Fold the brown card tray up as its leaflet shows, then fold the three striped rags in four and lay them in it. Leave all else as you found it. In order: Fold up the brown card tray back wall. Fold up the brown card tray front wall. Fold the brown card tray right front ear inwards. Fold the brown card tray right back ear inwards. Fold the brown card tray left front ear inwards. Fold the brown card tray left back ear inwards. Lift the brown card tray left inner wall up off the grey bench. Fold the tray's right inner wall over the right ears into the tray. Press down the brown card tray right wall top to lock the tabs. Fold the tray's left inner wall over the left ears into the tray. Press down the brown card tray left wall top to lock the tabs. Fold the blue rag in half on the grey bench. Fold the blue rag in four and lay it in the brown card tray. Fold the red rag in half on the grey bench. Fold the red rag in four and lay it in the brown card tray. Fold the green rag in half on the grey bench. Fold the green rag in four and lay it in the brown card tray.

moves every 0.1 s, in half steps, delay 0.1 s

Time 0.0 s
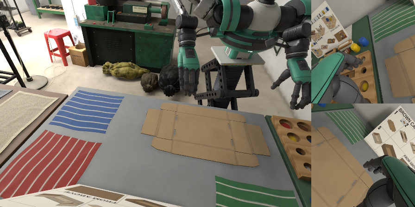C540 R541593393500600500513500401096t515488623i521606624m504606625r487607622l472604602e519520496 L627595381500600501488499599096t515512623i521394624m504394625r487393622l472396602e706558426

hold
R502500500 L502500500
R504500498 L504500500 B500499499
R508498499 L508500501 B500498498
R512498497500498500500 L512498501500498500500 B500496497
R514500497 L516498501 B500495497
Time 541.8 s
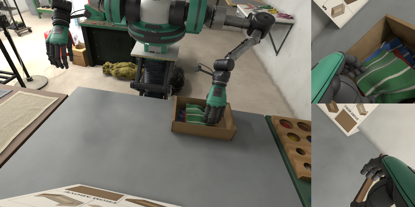C540 R417587415501599489507489401060t515509624i521584625m504584625r488585621l472587609e382532523 L566632390500600502527498596055t515488625i521418626m504418625r487418622l472416609e631558470

L500490500
L500484500
L500484502
L500484502
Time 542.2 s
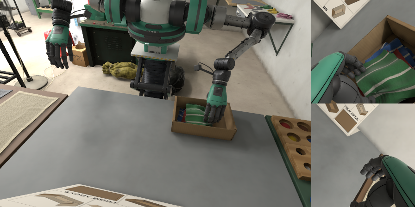C540 R417587415501599489507489401060t515509624i521584625m504584625r488585621l472587609e382532523 L566630390500600501527499596055t515488625i521418626m504418625r487418622l472416609e631556471

L500484500
L500482500
L500482500
L502478500
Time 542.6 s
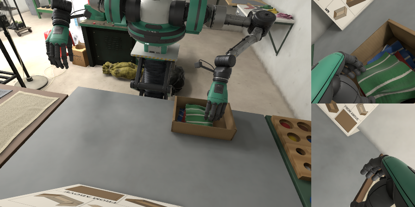C540 R417587415501599489507489401060t515509624i521584625m504584625r488585621l472587609e382532523 L566626390500600501527499596055t515488625i521418626m504418625r487418622l472416609e631555471

L500474500
L500472500
L500472500
L500470500
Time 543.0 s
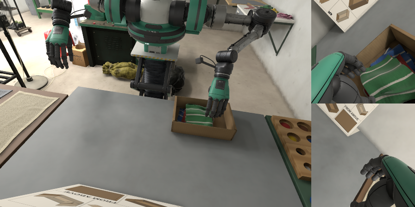C540 R417587415501599489507489401060t515509624i521584625m504584625r488585621l472587609e382532523 L566621390500600501527499596055t515488625i521418626m504418625r487418622l472416609e631552472

L502468502
L516462501498504500500
L532456502496508500500
L542450503496510502500
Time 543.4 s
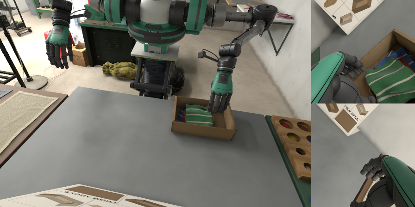C540 R417587415501599489507489401060t515509624i521584625m504584625r488585621l472587609e382532523 L569614390500600500530500596055t515488625i521418626m504418625r487418622l472416609e631545476

L542450503496510502500
L542450501496510502500
L540456503498510502500
L528472502
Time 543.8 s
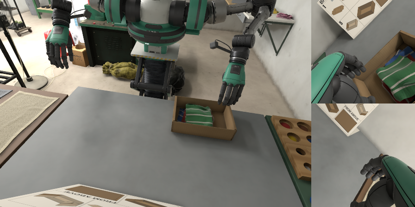C540 R417587415501599489507489401060t515509624i521584625m504584625r488585621l472587609e382532523 L578604390499600497536503593055t515488625i521418626m504418625r487418622l472416609e630534484

L510488501500502500500
hold
hold
hold
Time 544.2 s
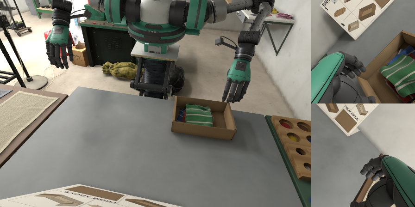C540 R417587415501599489507489401060t515509624i521584625m504584625r488585621l472587609e382532523 L579602390499600497537503593055t515488625i521418626m504418625r487418622l472416609e630533485

R500496502t500495500i500505500m500505500r500505500l501501500 L500488502498500500500t500505500i500495500m500495500r500495500l500495500
R500492502t500490500i500511500m500511500r500511500l501506499 L498476504t500511500i500489500m500489500r500489500l500491498
R500490504t500485500i500516500m500516500r500513500l500510497 L496468504498502502500t500516500i500484500m500485500r500485500l500488496
R500490504t500483499i500516499m500517500r500517500l500512495 L496468506498502502500t500518499i500484499m500483500r500484500l500488495
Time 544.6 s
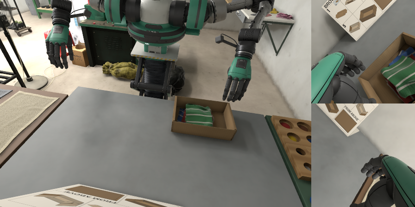C540 R417586415501599489507489401080t515500624i521595626m504594626r488595622l473593608e383531523 L578598390498600496538504593075t515498625i521408626m504408626r487408622l472408608e630532486

R502490504l499511495 L496470504t500514498i500489499m500485500r500486500l500488494
R502490502i500505499l499508496 L496470504498502500500t500508498i500492498r500490500l500492496
R502490502l499505497 L496470504i500496499
R500490502 L498468504498502502500l500499500
